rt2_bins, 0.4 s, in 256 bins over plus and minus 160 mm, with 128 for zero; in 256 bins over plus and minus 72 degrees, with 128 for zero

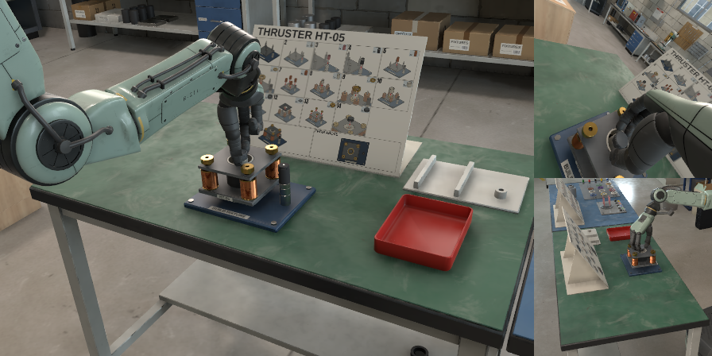R 603 151 110, 1 0 -100, 73 69 0, 34, tips 20 30 149, 31 83 150, 8 82 150, -13 48 80. Base. Camera -22 -589 565, 60 64 -47, 71 -71 -5

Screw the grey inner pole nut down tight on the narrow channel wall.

0 129 128 128 128 128 183 180 128 128 128 128 128 128 128 128 128 128 128 128 128 128 128
